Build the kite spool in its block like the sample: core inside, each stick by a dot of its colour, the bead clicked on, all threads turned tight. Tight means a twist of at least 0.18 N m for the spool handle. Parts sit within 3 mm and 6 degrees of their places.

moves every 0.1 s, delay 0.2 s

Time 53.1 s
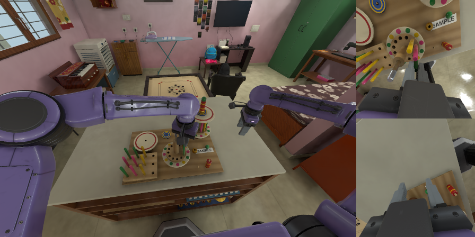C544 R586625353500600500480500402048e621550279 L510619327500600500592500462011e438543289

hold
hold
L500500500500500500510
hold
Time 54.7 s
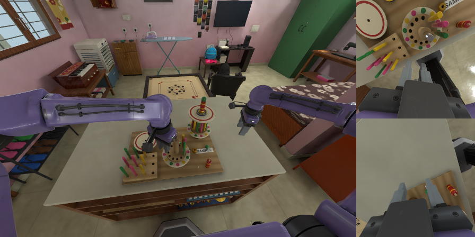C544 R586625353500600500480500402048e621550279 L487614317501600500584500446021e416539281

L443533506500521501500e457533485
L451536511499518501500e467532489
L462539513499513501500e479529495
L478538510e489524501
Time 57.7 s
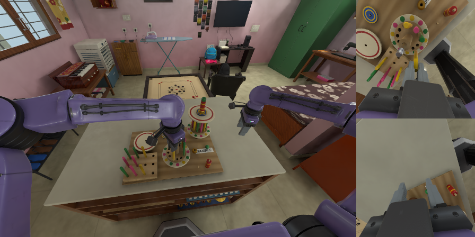C544 R586626353500600500480500402048e621550279 L500614320499600500561500421011e424543287

hold
hold
hold
hold
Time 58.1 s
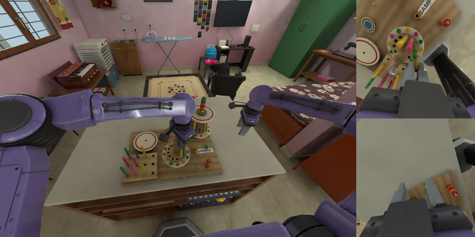C544 R586625353500600500480500402048e621550279 L507615323500600500561500421011e431545289

L500502500
L500505500
L500507500
L500508500
L500509500
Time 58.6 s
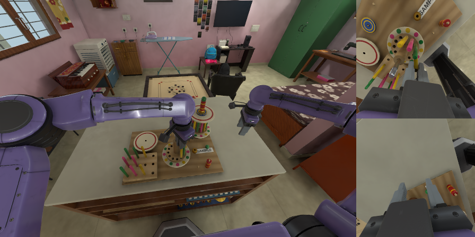C544 R586625353500600500480500402048e621550279 L507616323500600500561500421011e431545290

L500511500
L500509500
hold
hold
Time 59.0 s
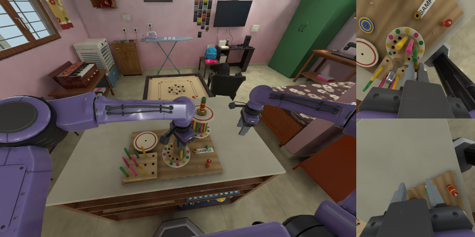C544 R586625353500600500480500402048e621550279 L507619323500600500561500421011e432547290

L499500499
hold
hold
L500500500500500500510
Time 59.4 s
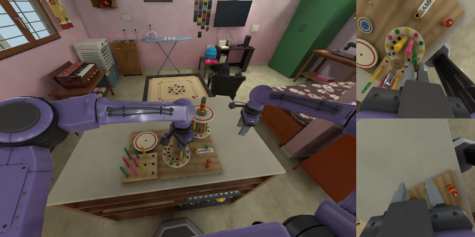C544 R586625353500600500480500402048e621550279 L507621323500600500561500421011e432547291

hold
hold
hold
L499497500
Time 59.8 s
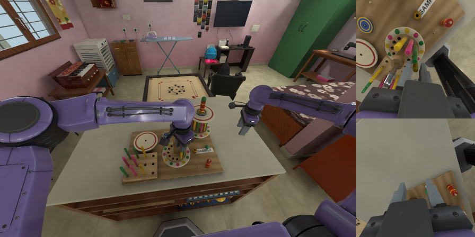C544 R586625353500600500480500402048e621550279 L507621323500600500561500421021e432547291

L499484499
L496470498500501500500e494489493
L485466493500504500500e482487489
L470473488500508500500e468491487
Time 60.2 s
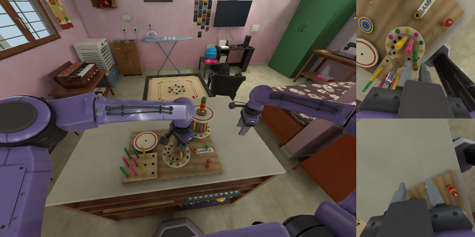C544 R586625353500600500480500402048e621550279 L506618323500600500561500421021e431546290

L452487488500511500500e453498485
R499499500 L441499491500513500500e445507483
L434509496500514500500e442515482
L433516500499515500500e444521480
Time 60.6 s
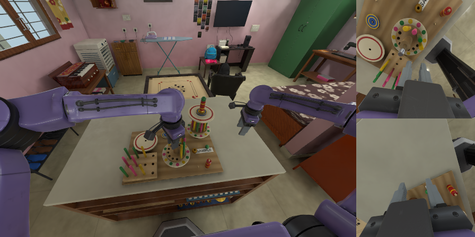C544 R586626353499600500480500402048e621550280 L495609320500600501553500415021e422543286

L434520502499515501500e448525479
L435523503499515501500e452528477
L437527503500515501500e456530475
L440532503500515501500e460531474
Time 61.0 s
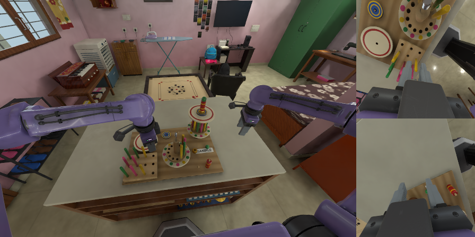C544 R586625353500600500480500402048e621550279 L473614319501600500537500407021e402549279

L448540500500515501500
L459544499500513501500
L475544498500510500500
L489537499
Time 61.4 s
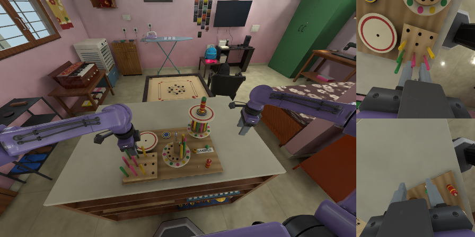C544 R586625353500600500480500402048e621550279 L453626320500600500520500402021e388560270

L498524499
hold
hold
hold
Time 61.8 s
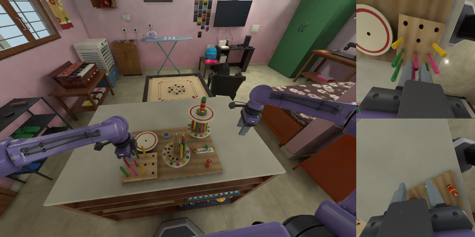C544 R586625353500600500480500402048e621550279 L448638320500600500513500401021e384567267

hold
L500500500500500500479
hold
hold
L500500500
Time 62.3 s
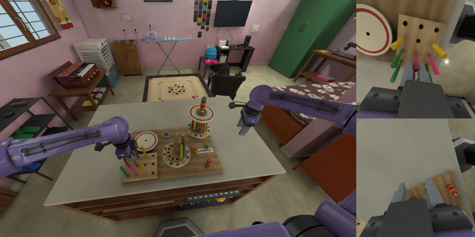C544 R586625353500600500480500402048e621550279 L448638319500600500513500401011e384567268

L500497500
L500481500e500495498
L503463500e501487497
L512451500e507479502
L525452499e515474510
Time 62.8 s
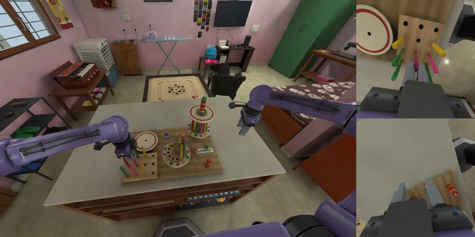C544 R586625353500600500480500402048e621550279 L448635319501600500513500401011e384567267

L541462499e526474521
L554472500e535476528
L562481502e543479533
L565485503500500500500e547482533
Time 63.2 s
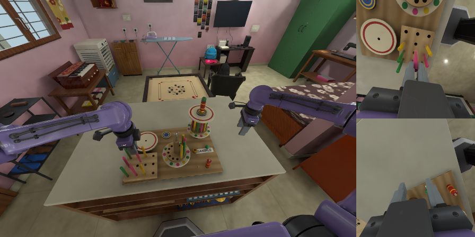C544 R586625353500600500480500402048e621550280 L458620320500600500513500401011e388559270

L565487503e550485531
L564489503e551487527
L562492502e551491523
L558497502e549495520
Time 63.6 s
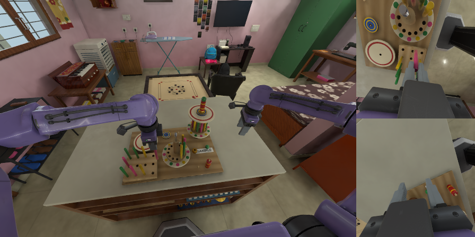C544 R586625353500600500480500402048e621550279 L480614320499600500513500401011e404551281

L545505501
L531510501
L515510501
hold
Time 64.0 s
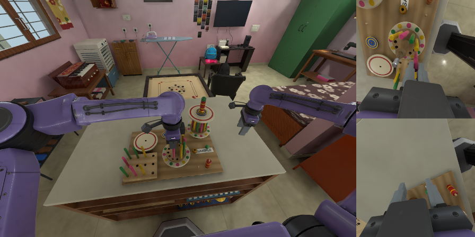C544 R586626353500600500480500402048e621550279 L499613321499600500513500401011e421549289

hold
hold
hold
L500502500
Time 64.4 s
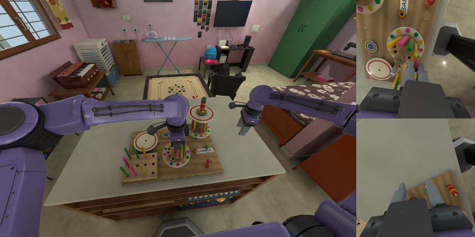C544 R586625353500600500480500402048e621550279 L502615321500600500513500401011e425550290

L500505500
L500507500
L500508500
L500510500
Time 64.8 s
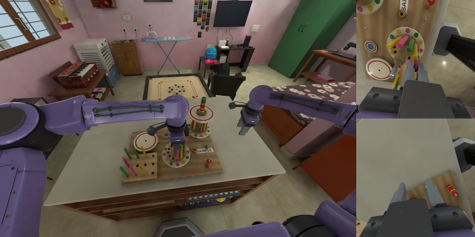C544 R586625353500600500480500402048e621550279 L502616321500600500513500401011e424550290

L500512500
L500509500
hold
hold
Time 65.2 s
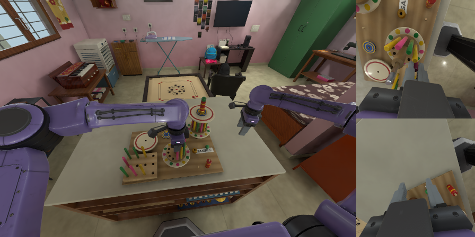C544 R586625353500600500480500402048e621550279 L502620321500600500513500401011e425551291

hold
L499500500500500500510
hold
hold
hold
